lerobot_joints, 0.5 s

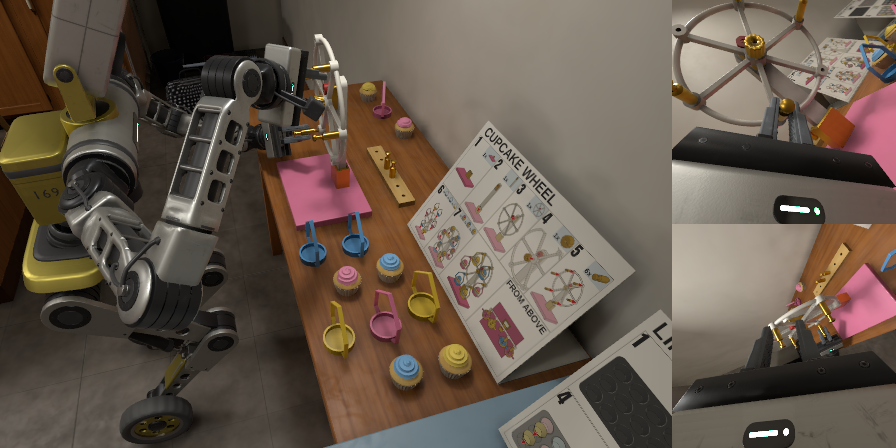R joints 111 69 -62 110 -74 67 -84, 446 -212 398, 68 58 -45, -28 -36 -89, 32. L joints 21 39 -43 115 -127 -14 -79, 477 54 144, 63 -67 39, -1 -51 -86, 14. Torso joints 235. Base. Camera 274 -897 768, 21 69 -70, 96 -29 0
{"right_j1.pos": 110.5, "right_j2.pos": 69.1, "right_j3.pos": -62.4, "right_j4.pos": 110.0, "right_j5.pos": -74.2, "right_j6.pos": 67.4, "right_j7.pos": -84.4, "right_grip.pos": 29, "left_j1.pos": 20.7, "left_j2.pos": 39.4, "left_j3.pos": -43.2, "left_j4.pos": 114.6, "left_j5.pos": -127.4, "left_j6.pos": -13.6, "left_j7.pos": -79.1, "left_grip.pos": 13, "t1.pos": 234.7, "forward.pos": 0.0, "left.pos": 0.0, "turn_left.pos": 0.0}

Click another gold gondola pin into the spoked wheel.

{"right_j1.pos": 110.5, "right_j2.pos": 69.1, "right_j3.pos": -62.4, "right_j4.pos": 109.9, "right_j5.pos": -74.2, "right_j6.pos": 67.4, "right_j7.pos": -84.4, "right_grip.pos": 29, "left_j1.pos": 20.7, "left_j2.pos": 39.4, "left_j3.pos": -42.3, "left_j4.pos": 114.7, "left_j5.pos": -126.7, "left_j6.pos": -12.5, "left_j7.pos": -79.3, "left_grip.pos": 0, "t1.pos": 234.6, "forward.pos": 0.0, "left.pos": 0.0, "turn_left.pos": 0.0}
